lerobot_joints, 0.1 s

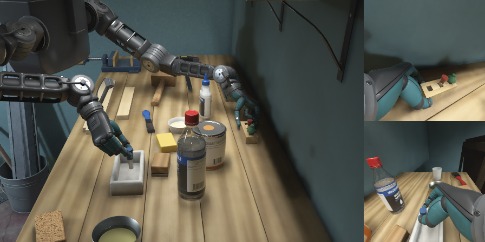R joints 50 91 -68 132 24 -67 144, 500 -420 105, 60 22 -77, 34 -94 0, 6, tips 15 32 124, 16 60 125, 7 45 63, -10 44 56. L joints 52 4 -33 48 47 -43 40, 762 10 20, 5 -72 -69, -98 -15 9, 22, tips 16 -21 124, 16 -72 125, 6 -45 63, -10 -43 56. Torso joints 525. Camera 913 -1207 633, -28 85 -44, 95 31 -1
{"right_j1.pos": 50.2, "right_j2.pos": 91.3, "right_j3.pos": -67.9, "right_j4.pos": 131.8, "right_j5.pos": 24.2, "right_j6.pos": -67.3, "right_j7.pos": 144.0, "right_grip.pos": 6, "right_thumb_x.pos": 15.5, "right_thumb_y.pos": 31.8, "right_thumb_z.pos": 123.8, "right_index_x.pos": 16.1, "right_index_y.pos": 60.2, "right_index_z.pos": 125.1, "right_middle_x.pos": 6.6, "right_middle_y.pos": 44.9, "right_middle_z.pos": 62.6, "right_ring_x.pos": -10.3, "right_ring_y.pos": 43.5, "right_ring_z.pos": 55.5, "left_j1.pos": 51.8, "left_j2.pos": 4.3, "left_j3.pos": -32.8, "left_j4.pos": 48.1, "left_j5.pos": 47.3, "left_j6.pos": -43.5, "left_j7.pos": 39.6, "left_grip.pos": 23, "left_thumb_x.pos": 16.0, "left_thumb_y.pos": -21.0, "left_thumb_z.pos": 124.2, "left_index_x.pos": 15.6, "left_index_y.pos": -71.7, "left_index_z.pos": 125.0, "left_middle_x.pos": 6.2, "left_middle_y.pos": -44.6, "left_middle_z.pos": 62.7, "left_ring_x.pos": -10.0, "left_ring_y.pos": -42.7, "left_ring_z.pos": 56.2, "t1.pos": 525.3}

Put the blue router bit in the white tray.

{"right_j1.pos": 48.4, "right_j2.pos": 89.8, "right_j3.pos": -69.2, "right_j4.pos": 130.5, "right_j5.pos": 20.8, "right_j6.pos": -66.5, "right_j7.pos": 146.1, "right_grip.pos": 0, "right_thumb_x.pos": 16.9, "right_thumb_y.pos": 41.7, "right_thumb_z.pos": 120.9, "right_index_x.pos": 17.5, "right_index_y.pos": 50.3, "right_index_z.pos": 122.0, "right_middle_x.pos": 6.6, "right_middle_y.pos": 44.9, "right_middle_z.pos": 62.5, "right_ring_x.pos": -10.3, "right_ring_y.pos": 43.6, "right_ring_z.pos": 55.6, "left_j1.pos": 51.9, "left_j2.pos": 4.3, "left_j3.pos": -32.8, "left_j4.pos": 48.1, "left_j5.pos": 47.4, "left_j6.pos": -43.5, "left_j7.pos": 39.6, "left_grip.pos": 7, "left_thumb_x.pos": 17.5, "left_thumb_y.pos": -37.3, "left_thumb_z.pos": 120.6, "left_index_x.pos": 17.4, "left_index_y.pos": -55.0, "left_index_z.pos": 121.0, "left_middle_x.pos": 6.2, "left_middle_y.pos": -44.6, "left_middle_z.pos": 62.7, "left_ring_x.pos": -9.9, "left_ring_y.pos": -42.7, "left_ring_z.pos": 56.1, "t1.pos": 525.4}
